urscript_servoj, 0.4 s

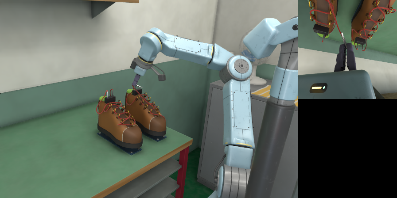R joints -121 -38 -73 90 -80 96 -19, 533 29 256, 41 7 -91, -52 83 -18, 5. Torso joints 340. Base. Camera -193 708 563, 64 -68 -36, -71 -70 5
servoj([-2.1114, -0.6596, -1.2709, 1.5644, -1.3961, 1.6829, -0.3339])
rq_move(239)
set_torso([0.340])
set_base([0.000, 0.000, 0.0000])

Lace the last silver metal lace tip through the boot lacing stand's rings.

servoj([-2.0938, -0.8181, -1.1166, 1.7886, -1.4540, 1.5066, -0.7807])
rq_move(255)
